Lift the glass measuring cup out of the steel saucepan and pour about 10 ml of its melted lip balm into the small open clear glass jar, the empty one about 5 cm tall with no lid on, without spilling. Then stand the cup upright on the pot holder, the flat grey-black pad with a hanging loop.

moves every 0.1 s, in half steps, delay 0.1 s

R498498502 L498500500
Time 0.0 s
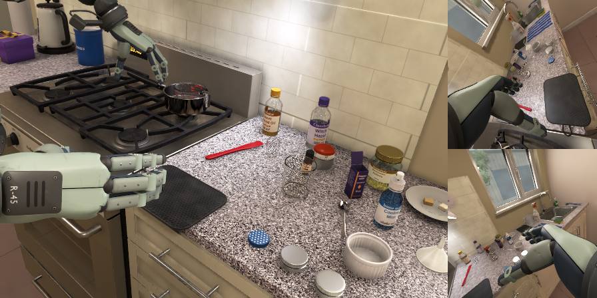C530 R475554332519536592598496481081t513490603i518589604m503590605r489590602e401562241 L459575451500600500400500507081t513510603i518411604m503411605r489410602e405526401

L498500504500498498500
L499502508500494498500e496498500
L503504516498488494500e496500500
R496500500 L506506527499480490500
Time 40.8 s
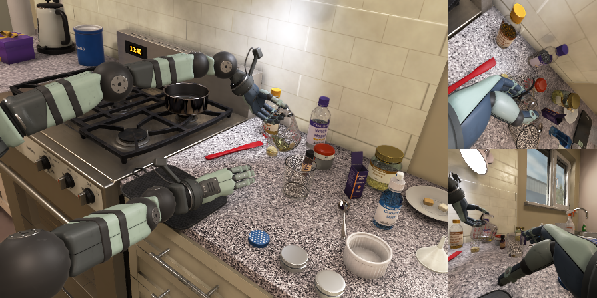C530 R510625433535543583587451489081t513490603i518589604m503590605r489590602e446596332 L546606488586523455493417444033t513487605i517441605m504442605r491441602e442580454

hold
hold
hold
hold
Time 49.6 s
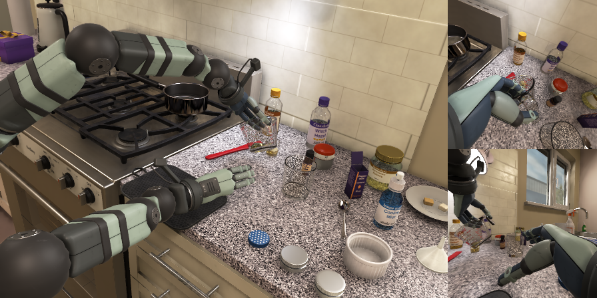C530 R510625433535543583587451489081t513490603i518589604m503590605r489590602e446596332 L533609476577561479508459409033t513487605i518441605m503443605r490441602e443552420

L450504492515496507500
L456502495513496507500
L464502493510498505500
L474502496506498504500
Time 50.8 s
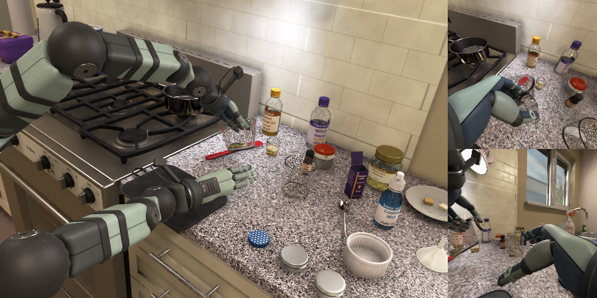C530 R510625433535543583587451489081t513490603i518589604m503590605r489590602e446596332 L521611475573567490514471405033t513487605i518441605m503443605r490441602e441549406

hold
hold
hold
hold
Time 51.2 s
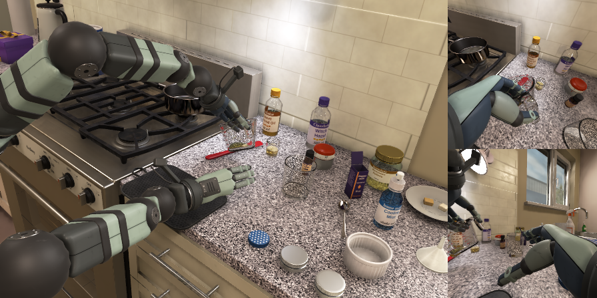C530 R510625433535543583587451489081t513490603i518589604m503590605r489590602e446596332 L521611475573567490514471405033t513487605i518441605m503443605r490441602e441549406

hold
hold
hold
hold
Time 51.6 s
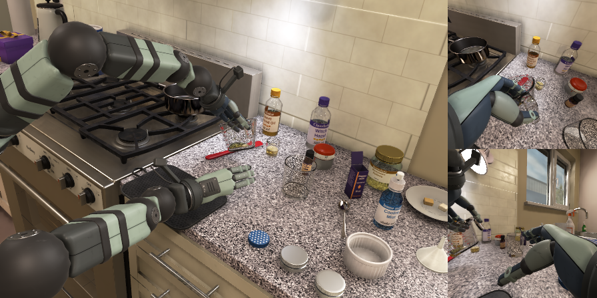C530 R510625433535543583587451489081t513490603i518589604m503590605r489590602e446596332 L521611475573567490514471405033t513487605i518441605m503443605r490441602e442549406

Le499498508
Le488486525
L496496498502500500500e479478540
Le476478548
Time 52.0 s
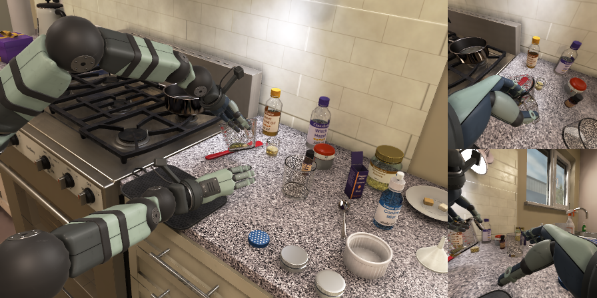C530 R510625433535543583587451489081t513490603i518589604m503590605r489590602e446596332 L521612475573567490514471405033t513487605i518441605m503443605r490441602e440547408

Le478482552
L496494498e480488555
Le482494555
Le483498557
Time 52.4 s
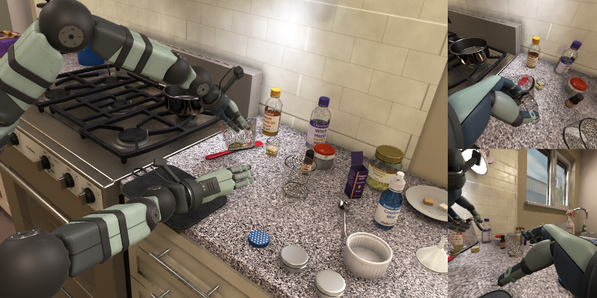C530 R510625433535543583587451489081t513490603i518589604m503590605r489590602e446596332 L521612475573568490514471405033t513487605i518441605m503443605r490441602e434542419

Le485504559
R496498496 Le488508553
R493494487 L494494496
R490488473502500502500 L491496491504500500500
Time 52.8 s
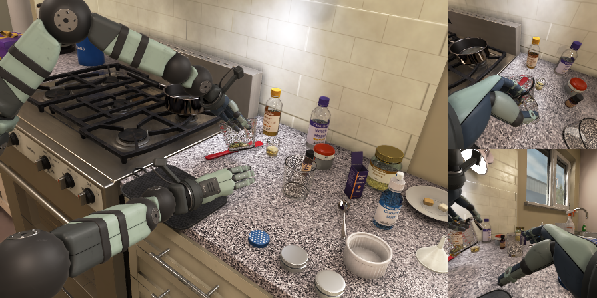C530 R510625433535543583587451489081t513490603i518589604m503590605r489590602e446596332 L521612475573568490514471405033t513487605i518441605m503443605r490441602e429542431

R484478451502500504500 L483496481506500500500
R479470432502500504500 L478498474508500503500
R472464418504500504500 L471498466512498503500
R469462409504500506500 L465500459514498505500
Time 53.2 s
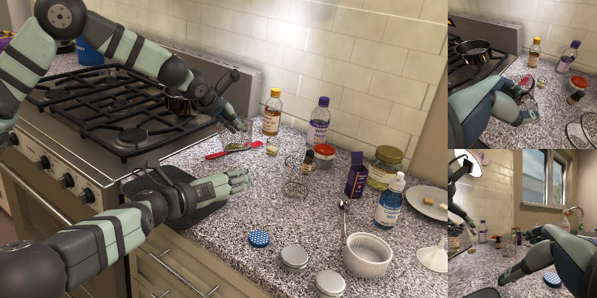C530 R507620421534543583588454488081t513490603i518589604m503590605r489590602e449590321 L517612471572569493514475404033t513487605i518441605m503443605r490441602e428540429

R469462407504500506500 L460500453516498505500
R469462407504500506500e496472401 L454502448518498505500
R469462407504500506500 L450504444519498508500
R469462405504500506500 L451502440519500508500
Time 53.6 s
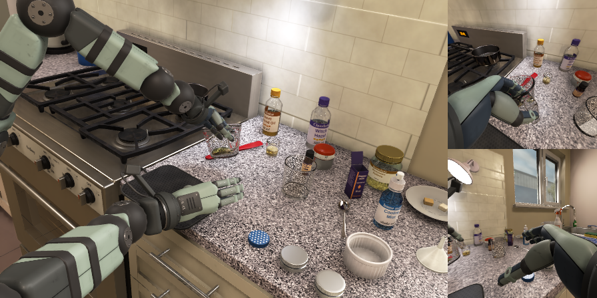C530 R501612401532543584590459486081t513490603i518589604m503590605r489590602e450581300 L509613461569572502516487402033t513487605i518441605m503443605r490441602e426536419

R469462407504498506500 L451502440519500508500
R467464407504498506500 L448504442519498508500
R469462407504500506500 L448504442519498508500
R469462407504500506500 L450504442519498508500
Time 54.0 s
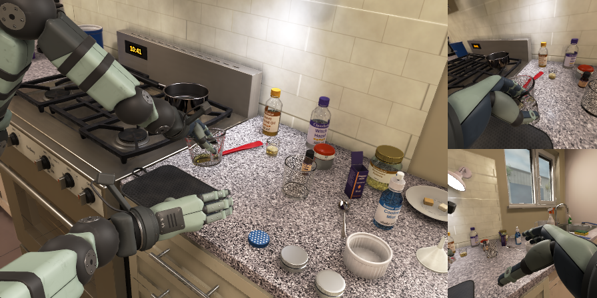C530 R495605383530542586592463486081t513490603i518589604m503590605r489590602e444575278 L500614450565575512517501401033t513487605i518441605m503443605r490441602e424534405

R469462407504500506500e443490409 L450504442519498508500
R469462407504500506500e437496413 L450506444517498507500t499465488i499519494m501512495r500506498e496510450
R469462407502500506500e428496418 L458514452515498507500e506512470
R471464409502500506500 L465524463514498505500e520518479
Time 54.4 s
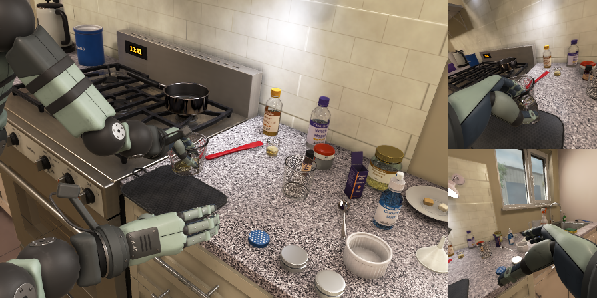C530 R489596360528541587594468485081t513490603i518589604m503590605r489590602e432572259 L488616436560576524518517403033t513487605i517441605m503443605r489441602e421535391

R474468418504500506500 L476532474510500505500e531524490
R477472430504500504500 L485538485506500502500e538526503
R482478452502500504500 L493538493e543526513
R488486471 L496532500e539524517
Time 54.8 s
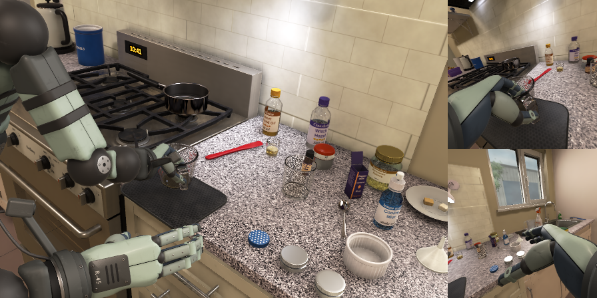C530 R484590344527540587595472484081t513490603i518589604m503590605r489590602e416573244 L484622431558576529518523404033t513487605i516441605m503443605r489441602e426539389

R493492489 L498524502e527518510
L496514502
L498504502
hold
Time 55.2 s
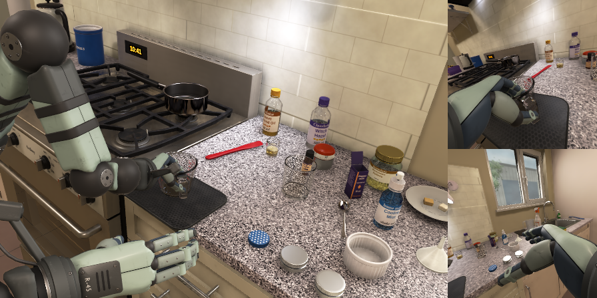C530 R483588340526541587595473484081t513490603i518589604m503590605r489590602e411574241 L484628431558576529518523404033t513487605i516441605m503443605r489441602e432542392

hold
hold
hold
hold
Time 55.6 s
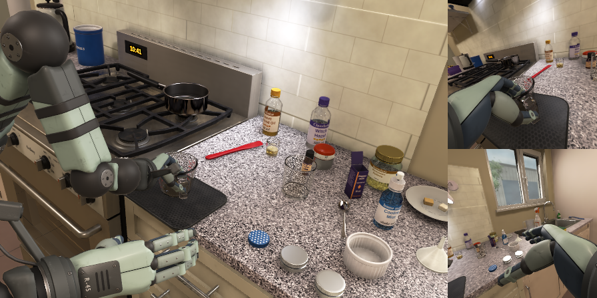C530 R483588340527541587595473484081t513490603i518589604m503590605r489590602e411574241 L484628431558576529518523404033t513487605i516441605m503443605r489441602e432543392

L498500504
R496496502
hold
hold
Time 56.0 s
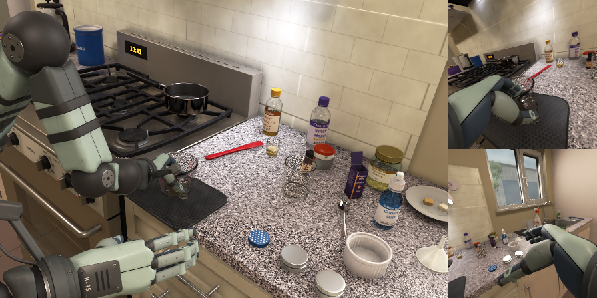C530 R483588340526541587595473484081t513490603i518589604m503590605r489590602e411573241 L484628431558576529518523404033t513487605i516441605m503443605r489441602e433543392

R498498502
hold
L498498502
L498502502
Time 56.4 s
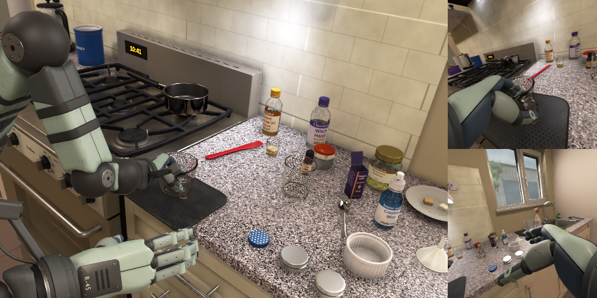C530 R483588340527541587595473484081t513490603i518589604m503590605r489590602e411573241 L484628431558576529518523404033t513487605i516441605m503443605r489441602e433543392

L498506502
L498508502
L496506502
L496506500
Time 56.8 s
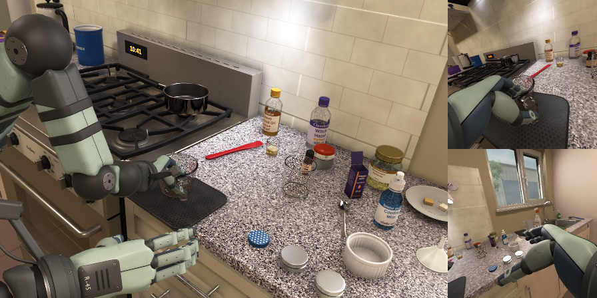C530 R483588340527541587595473484081t513490603i518589604m503590605r489590602e411573241 L484630432558576529518523404033t512487605i516441605m503443605r489441602e434544391

L498498502
hold
hold
L498498502
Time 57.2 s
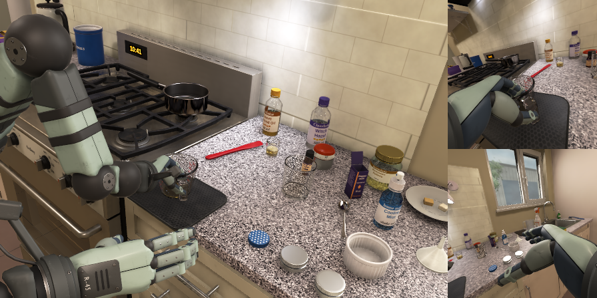C530 R483588340526541587595473484081t513490603i518589604m503590605r489590602e411573241 L484630432558576529518523404033t512487605i516441605m503443605r489441602e434544391

hold
hold
hold
hold
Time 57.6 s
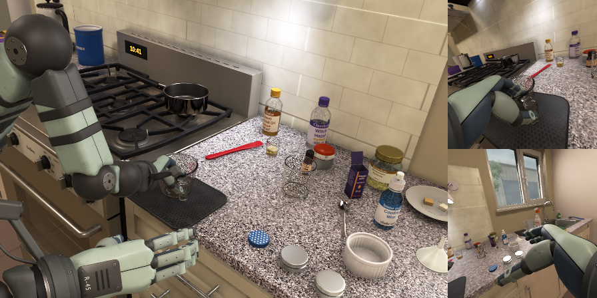C530 R483588340527541587595473484081t513490603i518589604m503590605r489590602e411573241 L484630432558576529518523404033t512487605i516441605m503443605r489441602e434544391

hold
hold
hold
hold
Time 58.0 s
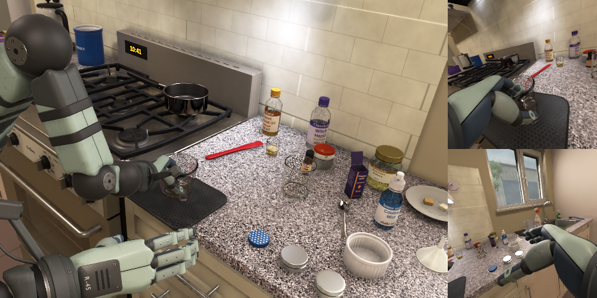C530 R483588340527541587595473484081t513490603i518589604m503590605r489590602e411573241 L484630432558576529518523404033t512487605i516441605m503443605r489441602e434544391

hold
hold
hold
hold
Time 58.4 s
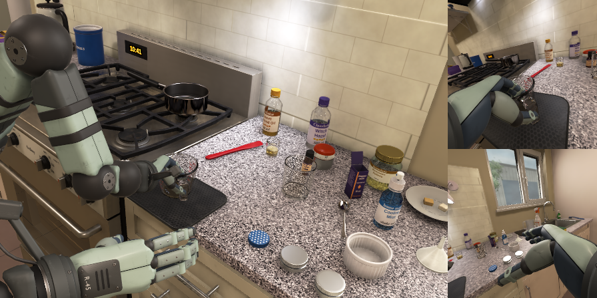C530 R483588340527541587595473484081t513490603i518589604m503590605r489590602e411573241 L484630432558576529518523404033t512487605i516441605m503443605r489441602e434544391

hold
hold
hold
Lt500466490i500518495m501511496r500504499
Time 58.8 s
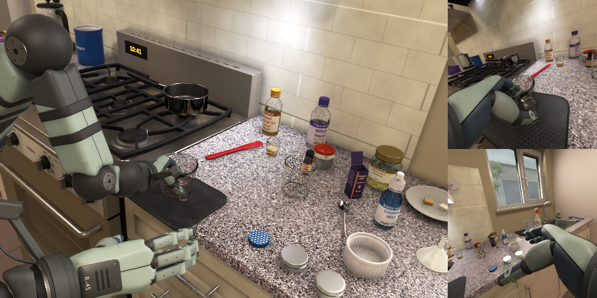C530 R483588340527541587595473484081t513490603i518589604m503590605r489590602e411573241 L484630432558576529518523404033t512487605i516441605m503443605r489441602e434544391

L496500502t499483497i501509498m501505498r500502500
Lt500501500i501500500m499500500r500501500
L498502500i500499500m500499500r500499500
hold
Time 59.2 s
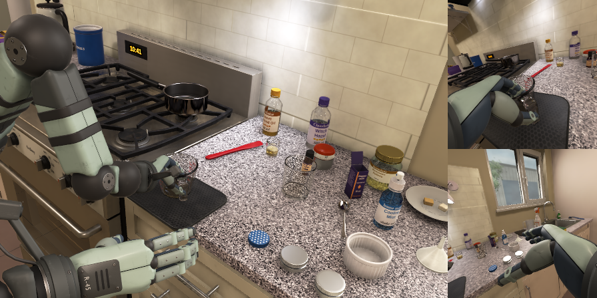C530 R483588340527541587595473484081t513490603i518589604m503590605r489590602e411573241 L484630432558576530518523404036t512489605i517440605m503442605r489441602e434544391

L498500502t500499500i499499500m500499500r500499500
L498500502t500501500i500499500m500499500r500498500
Lt500504500i500495500m500494500r500494500
Lt500505500i501490500m500490500r500489500
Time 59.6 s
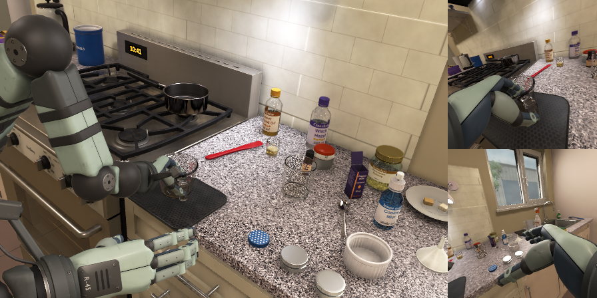C530 R483588340527541587595473484081t513490603i518589604m503590605r489590602e411573241 L484630431558576530518524404038t512490605i516438605m503440605r490439602e434544391

Lt501506500i501489500m500488500r500486500
Lt501505500i501490500m500489500r500485499
Lt501503500i501495500r500494500
Lt500501500m500497500r500499500
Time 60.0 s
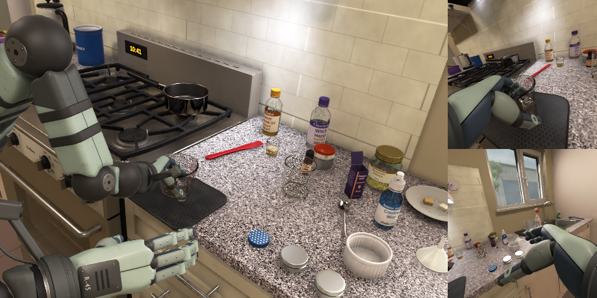C530 R483588340527541587595473484081t513490603i518589604m503590605r489590602e411573241 L484630431558576530518524404055t513495605i517427606m503429605r490425602e434544391

Lr500503500
Lr500502500
L498496502
L498488502
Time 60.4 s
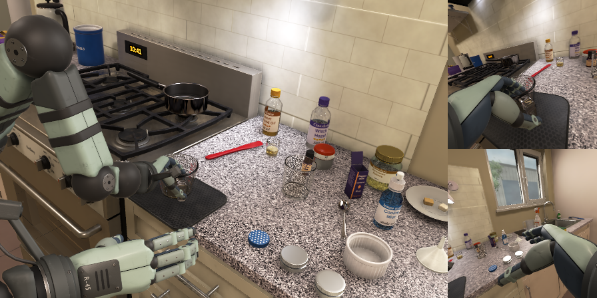C530 R483588340527541587595473484081t513490603i518589604m503590605r489590602e411573241 L484630431558576530518524404059t513497605i518425606m503425605r490425602e434544391

L498478502
L498462502
L498448502
L496442502
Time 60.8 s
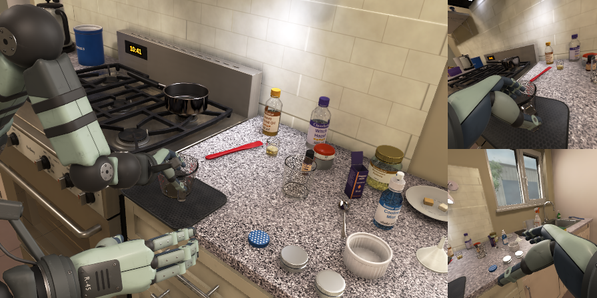C530 R483588340526541587595473484081t513490603i518589604m503590605r489590602e411573241 L484624431558576530518523404059t513497605i518425606m503425605r490425602e430541392

L492440497
L483438489
L473436482
L462438473
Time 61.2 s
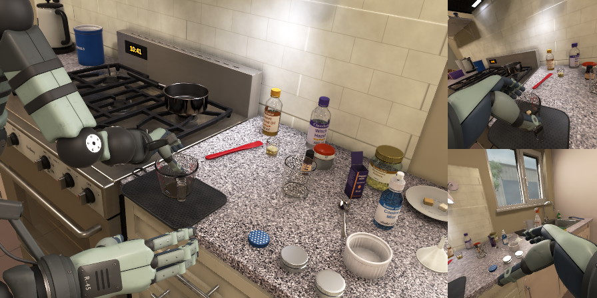C530 R483588340526541587595473484081t513490603i518589604m503590605r489590602e411573241 L482610429558576529518523404059t513497605i518425606m503425605r490425602e420533394

L458444469
L462452471e446482496
L470462478e465488507
L481474486e487494517
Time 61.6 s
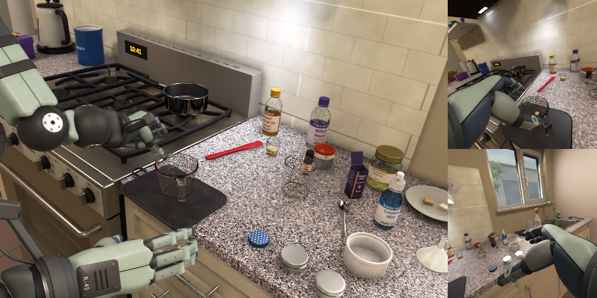C530 R483588340527540588595473484081t513490603i518589604m503590605r489590602e411573241 L474599423559576529518523404059t513497605i518425606m503425605r490425602e405528393

L488484495e501498518
L494494500
hold
hold
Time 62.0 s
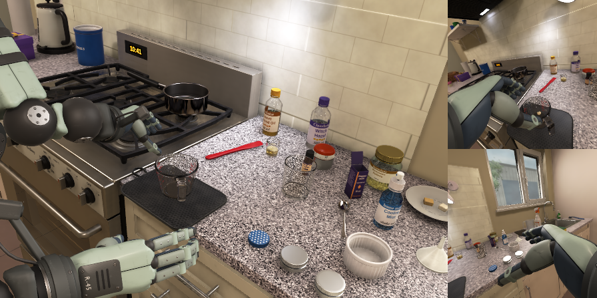C530 R483588340526541587595473484081t513490603i518589604m503590605r489590602e411573241 L472596421558576529518523404059t513497605i518425606m503425605r490425602e403526396

hold
hold
hold
hold
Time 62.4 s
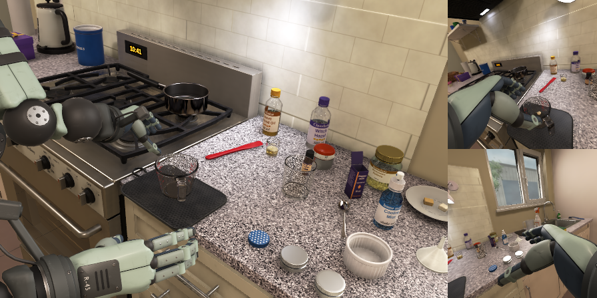C530 R483588340527541587595473484081t513490603i518589604m503590605r489590602e411573241 L472596421558576529518523404059t513497605i518425606m503425605r490425602e403526396

hold
hold
hold
hold
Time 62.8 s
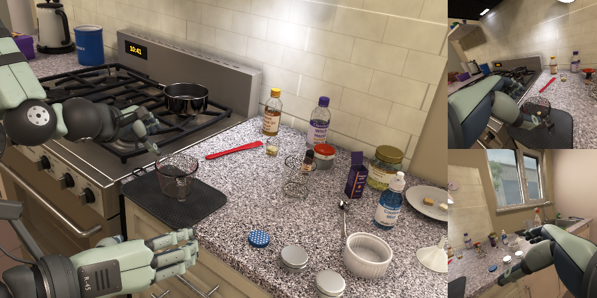C530 R483588340527541587595473484081t513490603i518589604m503590605r489590602e411573241 L472596421558576529518523404059t513497605i518425606m503425605r490425602e403526396

hold
hold
hold
hold
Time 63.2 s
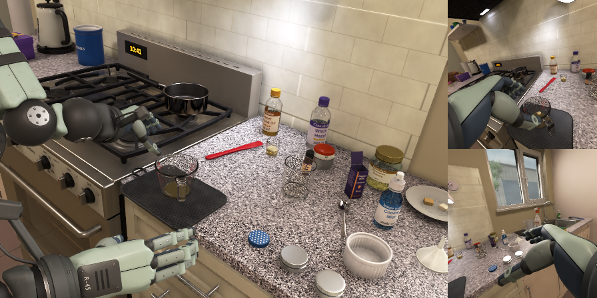C530 R483588340527541587595473484081t513490603i518589604m503590605r489590602e411573241 L472596421558576529518523404059t513497605i518425606m503425605r490425602e403526396

hold
hold
hold
hold
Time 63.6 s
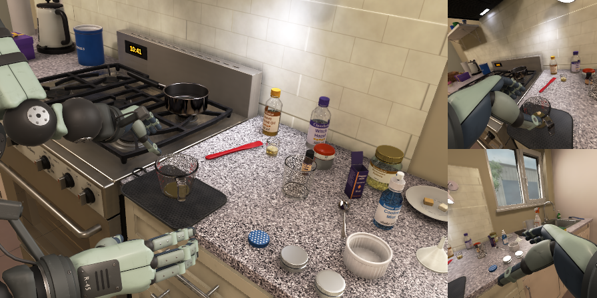C530 R483588340527541587595473484081t513490603i518589604m503590605r489590602e411573241 L472596421558576529518523404059t513497605i518425606m503425605r490425602e403526396

done
